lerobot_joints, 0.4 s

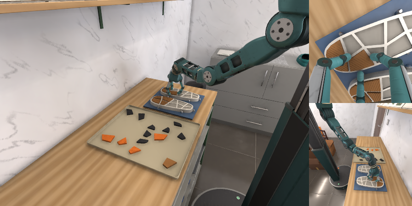R joints 55 41 50 -18 -46 -154, 403 -517 52, 5 -12 -99, -28 95 -13, 56, tips 0 -36 153, 31 18 152, -32 18 152. Torso joints 722. Base. Camera 416 602 622, 9 -85 -51, -99 -11 1
{"j1.pos": 55.3, "j2.pos": 41.3, "j3.pos": 49.5, "j4.pos": -17.9, "j5.pos": -46.3, "j6.pos": -154.4, "grip.pos": 38, "thumb_x.pos": 0.0, "thumb_y.pos": -36.1, "thumb_z.pos": 152.8, "index_x.pos": 31.4, "index_y.pos": 18.1, "index_z.pos": 152.2, "middle_x.pos": -31.8, "middle_y.pos": 18.4, "middle_z.pos": 152.5, "t1.pos": 722.2, "forward.pos": 0.0, "left.pos": 0.0, "turn_left.pos": 0.0}

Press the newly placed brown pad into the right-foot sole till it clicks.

{"j1.pos": 55.4, "j2.pos": 41.6, "j3.pos": 51.4, "j4.pos": -16.6, "j5.pos": -48.2, "j6.pos": -155.3, "grip.pos": 38, "thumb_x.pos": 0.0, "thumb_y.pos": -36.2, "thumb_z.pos": 152.7, "index_x.pos": 31.2, "index_y.pos": 17.9, "index_z.pos": 152.2, "middle_x.pos": -32.1, "middle_y.pos": 18.4, "middle_z.pos": 152.5, "t1.pos": 722.2, "forward.pos": 0.2, "left.pos": 0.0, "turn_left.pos": 0.0}
